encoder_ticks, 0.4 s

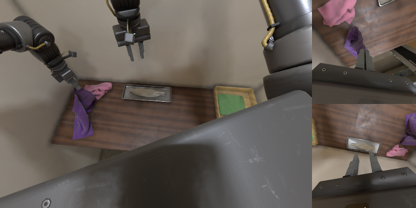R joints 115 9 -114 94 -71 26 -4, 519 -90 430, -5 -3 -100, 3 100 -3, 30. L joints 93 13 -128 59 -61 32 -99, 610 216 248, -17 -8 -98, -84 -51 19, 2. Torso joints 940. Base. Camera 110 -21 815, 43 -16 -89, -34 -94 0
3359,2146,755,3122,1245,2342,1999,30,3108,2195,594,2716,1349,2407,919,2,940,0,0,2048

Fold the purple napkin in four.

3355,2146,754,3124,1248,2336,2001,30,3103,2194,596,2712,1348,2404,916,3,946,0,0,2048
